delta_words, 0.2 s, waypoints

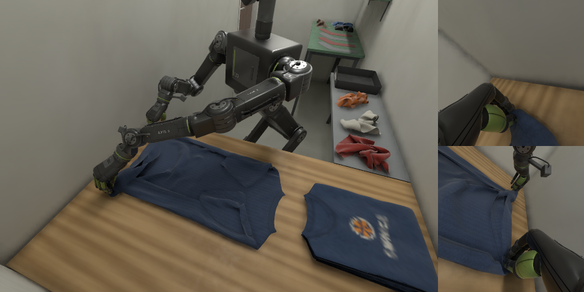R -273 647 791, -3 100 -3, -58 -5 -82, 0, tips 15 42 124, 19 56 125, 4 54 125, -13 51 122, -28 53 110. L -392 639 464, -14 98 -11, 82 18 55, 0, tips 12 -41 125, 20 -51 126, 3 -53 125, -13 -50 122, -28 -52 109. Base. Camera 675, 1 69 73, 100 -2 0

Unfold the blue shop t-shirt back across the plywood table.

R away 1 open 28t500481500i502515500m500514499r500517500l500516500 L up 1 tipaway 0 open 27t503517500i501482500m501486500r500480501l501480500 B500500500
